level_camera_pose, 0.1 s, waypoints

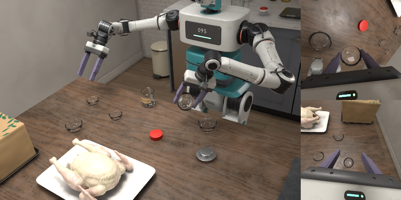R -392 719 1362, -45 74 -49, -73 1 68, 88. L 79 773 1137, -40 88 26, -91 -41 -4, 79. Base. Camera 892, -5 55 84, 100 10 0
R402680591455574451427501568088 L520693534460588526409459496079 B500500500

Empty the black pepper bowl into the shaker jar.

L531695522466594509406466499074 B501500500
